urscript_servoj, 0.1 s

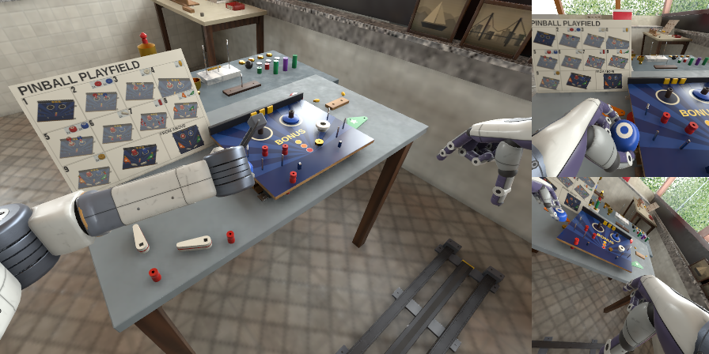R joints -34 70 64 126 84 -86 13, 382 -445 1007, 0 0 -100, 99 10 0, 72, tips 15 -12 123, 15 106 123, 6 43 75, -10 40 66, -21 39 59. L joints 72 14 -82 98 23 -89 132, 613 -61 892, 38 -46 -81, -77 -63 -1, 34, tips 14 -13 124, 15 -80 125, 6 -45 62, -10 -42 56, -22 -41 51. Torso joints 616. Base. Head -13 44. Camera 130 -18 1331, 70 -16 -70, -22 -98 0
servoj([-0.5919, 1.2221, 1.1197, 2.2019, 1.4611, -1.5097, 0.2296]) # right
rq_move(64) # right
set_thumb([0.015, -0.012, 0.123]) # right
set_index([0.015, 0.106, 0.123]) # right
set_middle([0.006, 0.043, 0.075]) # right
set_ring([-0.010, 0.040, 0.066]) # right
set_little([-0.021, 0.039, 0.059]) # right
servoj([1.2578, 0.2360, -1.4385, 1.7092, 0.4081, -1.5473, 2.3066]) # left
rq_move(164) # left
set_thumb([0.014, -0.013, 0.124]) # left
set_index([0.015, -0.080, 0.125]) # left
set_middle([0.006, -0.045, 0.062]) # left
set_ring([-0.010, -0.042, 0.056]) # left
set_little([-0.022, -0.041, 0.051]) # left
set_torso([0.616])
set_base([0.000, 0.000, 0.0000])
set_head([-0.2210, 0.7687])

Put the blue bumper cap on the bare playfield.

servoj([-0.5922, 1.2218, 1.1187, 2.2026, 1.4600, -1.5086, 0.2299]) # right
set_thumb([0.015, -0.013, 0.123]) # right
set_index([0.015, 0.107, 0.123]) # right
set_middle([0.006, 0.043, 0.074]) # right
set_little([-0.021, 0.039, 0.060]) # right
servoj([1.2986, 0.2324, -1.4064, 1.7242, 0.4530, -1.5829, 2.2833]) # left
rq_move(205) # left
set_thumb([0.015, -0.028, 0.122]) # left
set_index([0.016, -0.066, 0.123]) # left
set_ring([-0.011, -0.042, 0.057]) # left
set_little([-0.022, -0.042, 0.051]) # left
set_base([0.000, 0.000, 0.0001])
